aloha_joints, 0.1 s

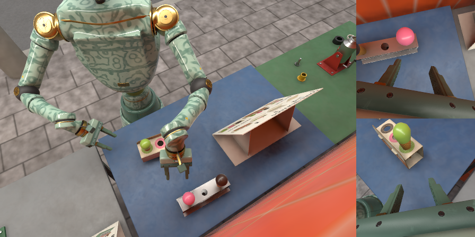R joints 49 35 -60 106 91 -70 -6, 451 -34 113, 12 66 -74, 98 -18 0, 55. L joints 59 28 -38 80 74 -110 63, 632 262 172, 41 0 -91, 2 -100 0, 61. Torso joints 367. Base. Camera 857 287 980, -51 -2 -86, 3 100 -3
[1.025, 0.495, -0.659, 1.400, 1.290, -1.912, 1.099, 0.56, 0.852, 0.617, -1.039, 1.846, 1.583, -1.215, -0.109, 0.50, 0.367, 0.000, 0.000, 0.000]

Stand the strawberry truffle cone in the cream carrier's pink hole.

[1.102, 0.456, -0.650, 1.180, 1.207, -1.784, 0.946, 0.56, 0.852, 0.617, -1.039, 1.846, 1.584, -1.215, -0.111, 0.50, 0.367, 0.000, 0.000, 0.000]
